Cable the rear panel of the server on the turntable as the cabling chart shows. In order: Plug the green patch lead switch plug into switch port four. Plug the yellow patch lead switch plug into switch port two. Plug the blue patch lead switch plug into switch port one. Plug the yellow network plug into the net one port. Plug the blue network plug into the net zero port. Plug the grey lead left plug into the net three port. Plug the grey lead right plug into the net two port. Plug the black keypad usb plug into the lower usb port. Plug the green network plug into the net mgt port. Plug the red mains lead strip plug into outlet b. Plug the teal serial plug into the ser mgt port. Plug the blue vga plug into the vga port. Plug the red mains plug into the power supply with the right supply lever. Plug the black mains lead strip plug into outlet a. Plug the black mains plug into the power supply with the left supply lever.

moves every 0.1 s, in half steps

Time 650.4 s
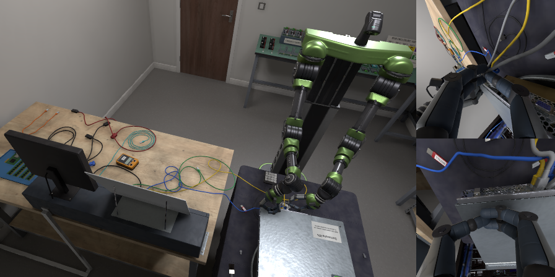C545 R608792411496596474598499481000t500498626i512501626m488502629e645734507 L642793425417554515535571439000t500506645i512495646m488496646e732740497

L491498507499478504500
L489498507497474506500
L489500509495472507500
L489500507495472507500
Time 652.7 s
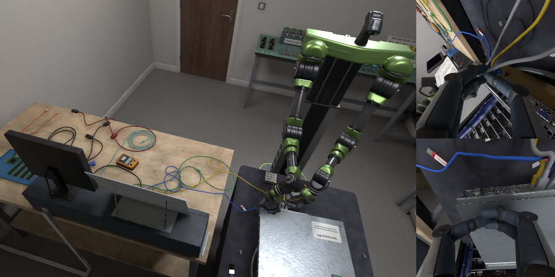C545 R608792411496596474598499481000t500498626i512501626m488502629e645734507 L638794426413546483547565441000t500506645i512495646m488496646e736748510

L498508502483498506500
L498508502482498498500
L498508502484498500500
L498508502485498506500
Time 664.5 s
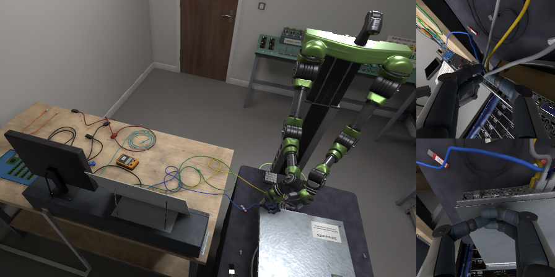C545 R608792411496596474598499481000t500499626i512501626m488502629e645734507 L637796424416549477550554432006t500511644i512487646m488487647e734747511

L523490507t500511503i500498501m500495501
L534484512t500510502m500500499
R500508502t500506497 L556466525m500502500
R500502502 L571446540t500501500m500502500
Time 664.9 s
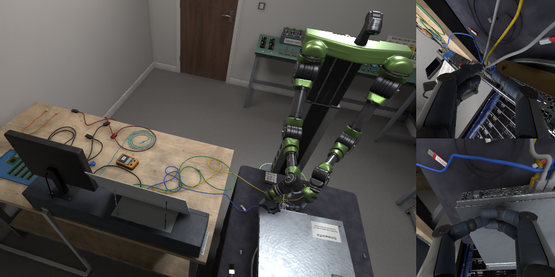C545 R608792411496597474598499481000t500499626i512500626m488502629e645734507 L643793426416550477551554433018t500521646i512486647m488485647e738750514

R502494504t500505497 L587432552t500496499
R502478504t500504498i500498502m500496498 L589430553t500495500
R504444501t500503498i500499501m500497498 L568446542t500496500
R502412502t500502500i500499501m500498499 Lt500498500
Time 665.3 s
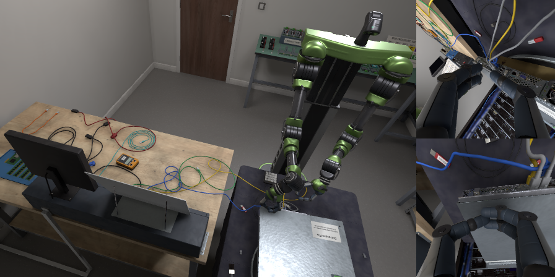C545 R608788411496597474598499481000t500498627i512501628m488502630e645735507 L655783434417550476551554433013t500516646i512486647m488486647e748755523

R502420502t500501500i500500501m500499499
hold
Rt500499500i500501501m500500499
R500492502t500499500m500499499
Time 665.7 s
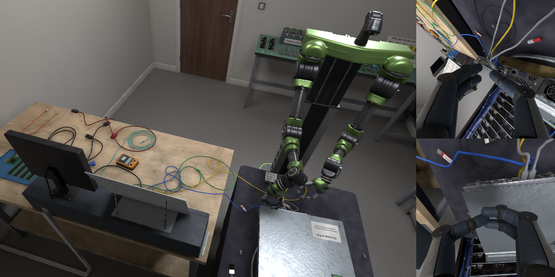C545 R608780411496596474598499481000t500497628i512502629m488503630e645734507 L656782434416550477551554433012t500516646i512486647m488486647e750755525

Rt500501499i500499500
Rt500501499i500500501
Rt500499500i500502501m500500499 L502498504
Rt500498501m500501500
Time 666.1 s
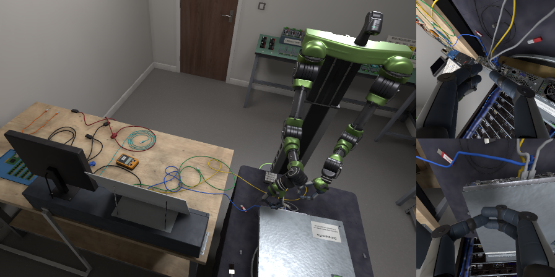C545 R608780411496597474598499481000t500496628i512502629m488503630e645734507 L656782434416550477551554433012t500516646i512486647m488486647e750755525

hold
Rt500499500i500502501
Rt500499500
Rm500499500
hold
hold
Rt500499500i500502501
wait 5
Lt500508503i500491503m500491503
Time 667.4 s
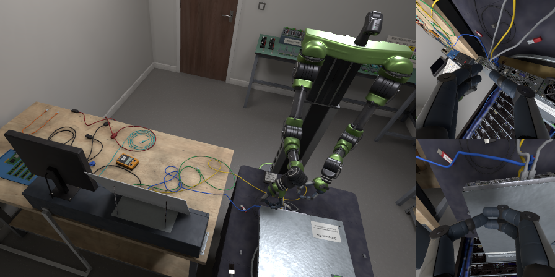C545 R608780411496597474598499481000t500495628i512504630m488503630e645734507 L656782434416550477551554433013t500516646i512486647m488486647e750756525

Lt500528505i500472505m500472505
Lt500544503i500454502m500453502
Ri500499500 Lt500549497i500452497m500452497
Lt500534494i500466494m500466494
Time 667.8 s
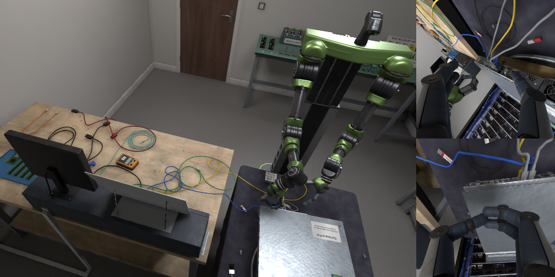C545 R608780411496597474598499481000t500495628i512504630m488503630e645734507 L656782434416550477551554433110t500565649i512437650m488437650e750756525

hold
Rm500499499
Li500497499
Lm500499500
hold
R500498504498502498500 L500498502t500495500i500505500m500505500
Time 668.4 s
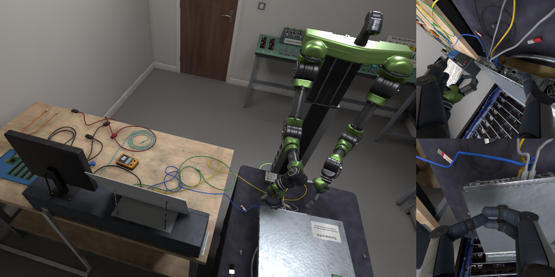C545 R608780411496597474598499481000t500495628i512503630m488503630e645734507 L656782434416550477551554433126t500575645i512426646m488426646e750756525

R496494513493514491500 L492488501497504494500t500487500i500513500m500513500
R489490524483528480500t500501500 L482476500495508489500t500488500i500512500m500512500
R480484537474546469500 L473462497490514481500t500488500i500511500m500511500
R475480545467558458500 L468454498489518475500t500488500i500512500m500511500
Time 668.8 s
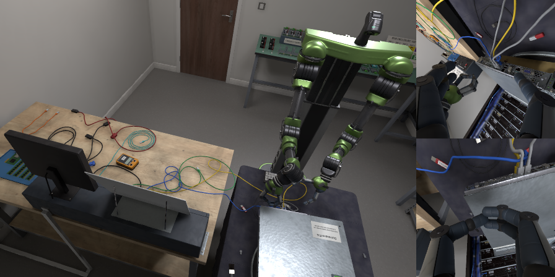C545 R606778414502594465593486466000t500495628i512504630m488503630e643736510 L653779434419554479551548429101t500559646i512441647m488441647e748755523

R472474552462566452500 L461448497486520469500t500488500i500512500m500512500
R473470556459570449500t500499500 L460446499486522467500t500488500i500511500m500511500
R473466560459572447500 L459446497488522465500t500488495i500512495m500512496
R474462564459572447500 L461448497488522465500t500488490i500512491m500512491
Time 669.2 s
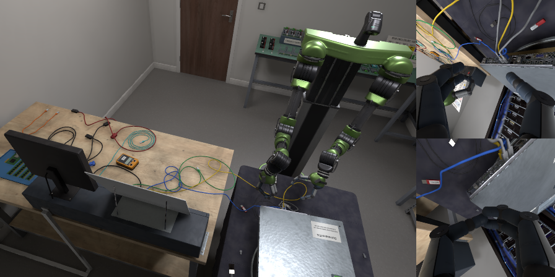C545 R602774422509582443566453442000t500495628i512503630m488503630e639743520 L647771434427567484549534420069t500543643i512458644m488457645e740751517

R474456568459572447500t500501500i500499500 L461448497487522463500t500487485i500513485m500513485
R475452572459572445500 L461450497487522463500t500488489i500511489m500511488
R475448576461570444500 L461450497489522461500t500489493i500511493m500511493
R474446580461570442500 L462450499489522461500t500490498i500510498m500510498
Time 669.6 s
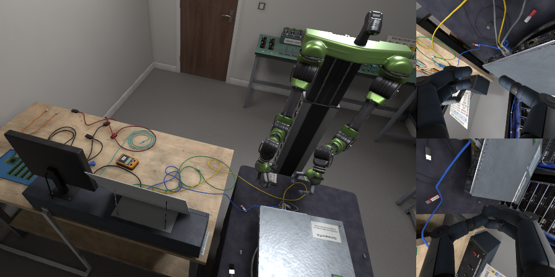C545 R597766433504565424523425438000t500495628i512503630m488503630e638749533 L641764433440579487544519412039t500528630i512472631m488472631e729745511

R474442584463570442500t500499500 L462448499489522461500t500497499i500503499m500503499
R474440586462570440500t500499500 L464446500491522461500t500493497i500506498m500506498
R475438590464570440500t500501500 L464444500491522461500t500498499i500502499m500502499
R473438594464570438500t500501500 L466444502493522461500t500493497i500505498m500505498
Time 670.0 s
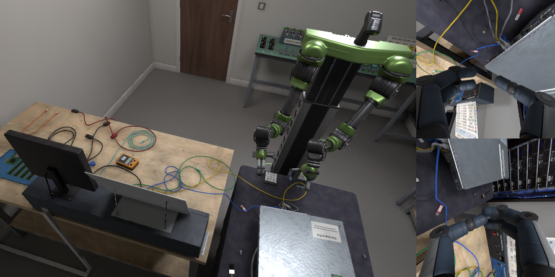C545 R592757446491549413475414455000t500495628i512503630m488503630e640754545 L635756433457590489536506407028t500522628i512478630m488478630e718737505

R472438598466568436500 L466442504493524461500t500500502i500501501m500501501
R472438600466568436500 L468442506493524463500t500497499i500503499m500503499
R472436602466566434500 L469440508496526464500t500502502i500499501m500499501
R473436604466566434500 L471440508496526466500t500502501
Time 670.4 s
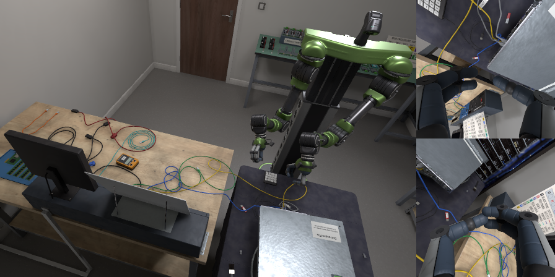C545 R587747461473539412435425487000t500495628i512503630m488503630e644757556 L630748433475596491523497403024t500521629i512479630m488479630e707727502

R473434606463564432500 L471438510498526468500m500499501
R473434608463562432500 L473436511498528470500
R474432612461562432500 L471436512499528474500
R474432614459560432500 L471436512499530476500
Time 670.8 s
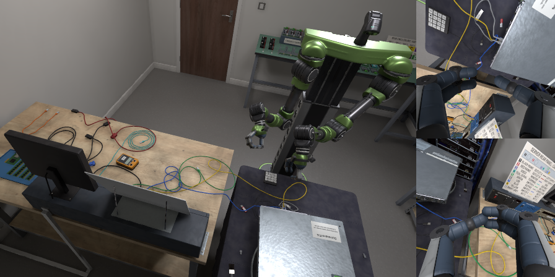C545 R581736478457535417414455525000t500495628i512503630m488503630e651758564 L625738435490599493508494400027t500523629i512479630m488478630e699716500

R476432614457560433500 L473436511502530480500
R477434610458556435500 L475438511502530482500
R481444591465544448500 L481450510502526488500
R486456568474530465500 L487462510501518492500
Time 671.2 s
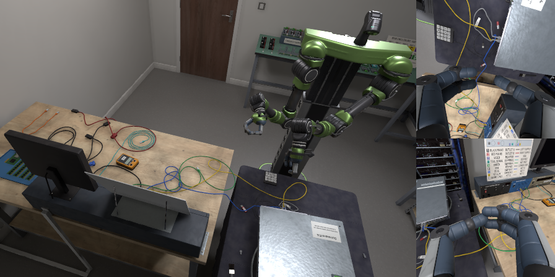C545 R577727495446535424417493555000t500495628i512503630m488503630e658758569 L621729436499600495492495401027t500523629i512479630m488478630e693707499

R493474541486518482500
R496486521493508491500 L499488504
L500494502500502500500
hold
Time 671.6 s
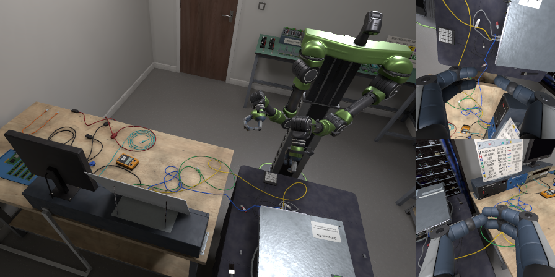C545 R576725498444535425420500560000t500495628i512503630m488503630e659758569 L620728437500600495489495401027t500523629i512479630m488478630e692705499

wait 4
R504498501 L506498501
L506496503
hold
hold
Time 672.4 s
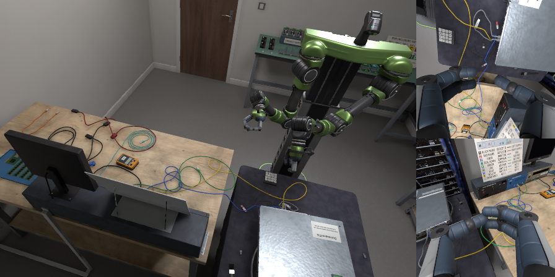C545 R576725498444535425420500560000t500495628i512503630m488503630e659758569 L621727437500600495488495401027t500523629i512479630m488478630e692705499

hold
L504498501
R504498501
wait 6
L502500502
R502506504e500508500 L502506502e500506498
R502516504e500520500 L502518502e500516498
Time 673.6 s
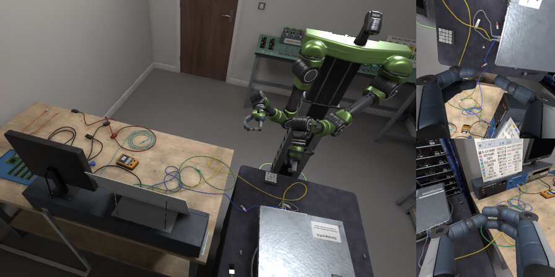C545 R576725498444535425420500560000t500495628i512503630m488503630e659758569 L621728437500600495488495401027t500523629i512479630m488478630e692705499

R502530502e500534500 L504530501e500532498
R502544502e500544500 L504544501e500544498
R502556502e504552501 L504556501e500552500
R502564502e508554503 L502564502e502558500
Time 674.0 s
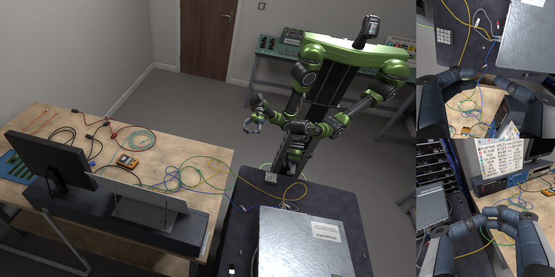C545 R576731498444535425420500560000t500495628i512503630m488503630e659764569 L621734437500600495488495401027t500523629i512479630m488478630e692711499

R504562501e506556501 L502562502e500556500
R504558501e504556501 L502558504e500556500
R504554501e502556500 L502554504e500554500
R502552502e498556500 L504552503e500552498
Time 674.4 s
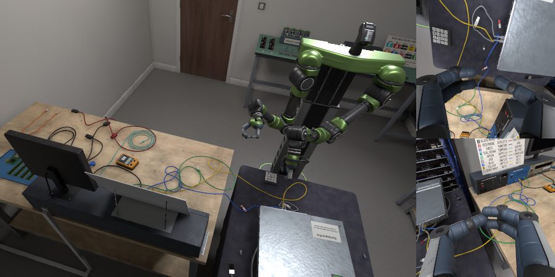C545 R576741498444535425420500560000t500495628i512503630m488503630e660773569 L621744437500600495488495401027t500523629i512479630m488478630e692720499

R502554502e500556500 L504554501e500552498
R502552502e498556500 L504552501e500552498
R502552502e498556500 L502552502e500552498
R502552502e500556500 L502554502e500552498
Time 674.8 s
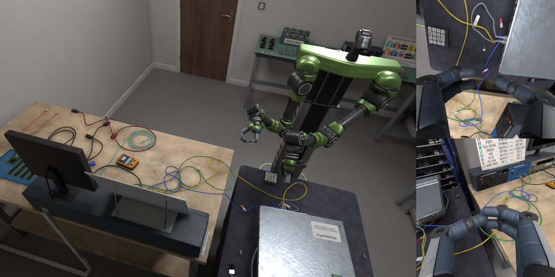C545 R576749498444535425420500560000t500495628i512503630m488503630e660782569 L621751437500600495488495401027t500523629i512479630m488478630e692729499

R502552502m500500499e500556500 L502552502e500552498
R502552502m500500499e498556500 L502552502e500552498
R504552501m500499500e500556500 L502552502e500552498
R504550501m500499500e498556500 L502550502e500552498
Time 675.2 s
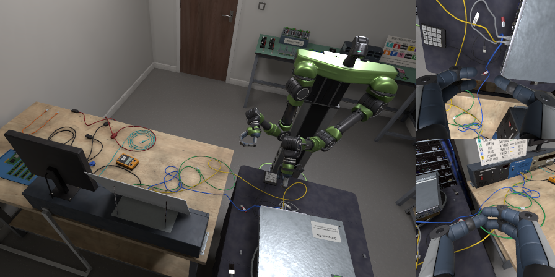C545 R576758498444535425420500560000t500495628i512503630m488503630e660790569 L621761437500600495488495401027t500523629i512479630m488478630e692738499

R502552502e498556500 L504552501e500552498
R502552502e498556500 L504552501e500552498
R502552502e498556500 L504552501e500552498
R502552502e500556500 L502552502e500552498
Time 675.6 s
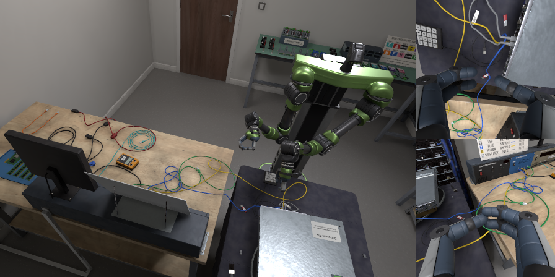C545 R576767498444535425420500560000t500495628i512503630m488503630e660799569 L621770437500600495488495401027t500523629i512479630m488478630e692746499

R502552502e498556500 L502552502e500552498
R502552502e500556500 L502552502e500552498
R502552502e500556500 L502552502e500552498
R502548502e496556499 L502548502e498550498
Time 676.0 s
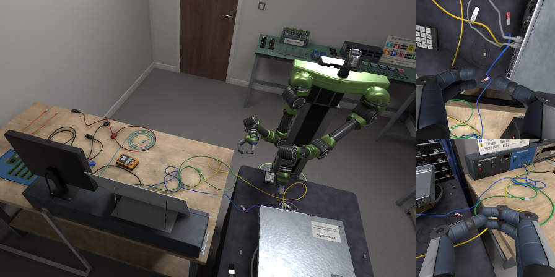C545 R576775498444535425420500560000t500495628i512503630m488503630e660807569 L621778437500600495488495401027t500523629i512479630m488478630e692755499

R502538502e490554497 L502538502e498546496
R502524502e490540497 L502526502e498532496
R502512502e494524499
hold
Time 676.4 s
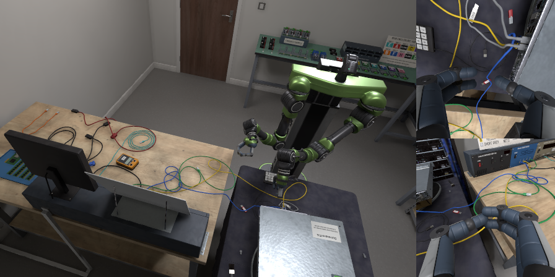C545 R576780498444535425420500560000t500495628i512503630m488503630e659814569 L621783437500600495488495401027t500523629i512479630m488478630e692761499

hold
hold
hold
hold
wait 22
